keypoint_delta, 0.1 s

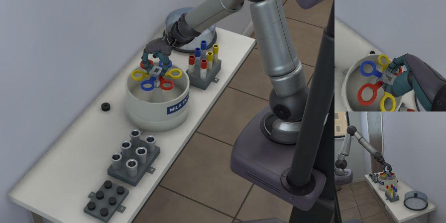R -40 1180 1377, 0 100 -1, -89 0 46, 30, tips 16 23 124, 24 67 125, 7 68 125, -10 43 56, -22 42 51. Base. Camera 1365, 0 71 71, 100 0 0

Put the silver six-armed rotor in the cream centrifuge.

R502502502488501507514501494t502521494i498488497m499490497r500500500l501499501 B500500500
